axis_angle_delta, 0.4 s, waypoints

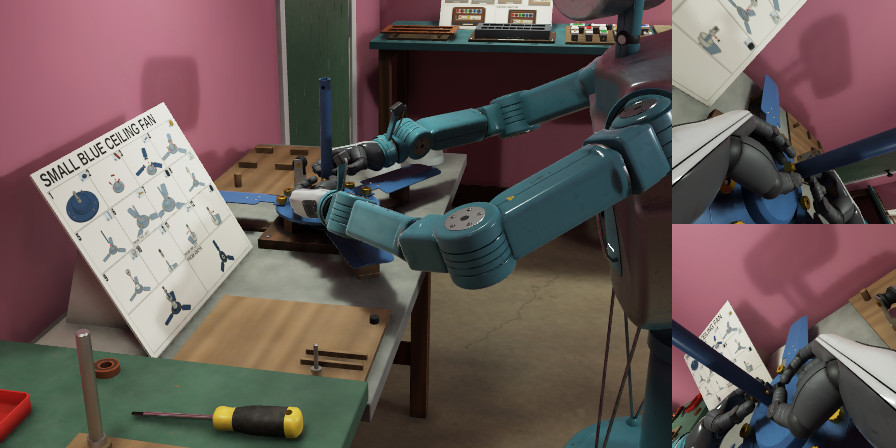R 678 -25 103, 9 99 -13, 98 -11 -16, 2, tips 18 34 106, 19 57 108, 7 44 64. L 681 28 105, -2 -100 3, -94 3 34, 20, tips 15 -29 124, 24 -63 126, 7 -65 126. Base. Camera 288 1520 616, 22 -91 -36, -97 -23 -2

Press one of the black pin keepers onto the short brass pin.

right position: 0.1 0.2 0.0; rotation: 0.03 0.01 1.00 1.8; gripper: 0.0; thumb: 0.0 0.3 -0.2; index: 0.0 -0.4 -0.2; middle: 0.0 0.0 0.0
left position: 0.3 1.2 -0.1; gripper: 1.8; thumb: 0.1 -0.2 0.0; index: 0.0 0.1 0.0; middle: -0.1 0.2 -0.1
base: 0.0 0.0 0.0
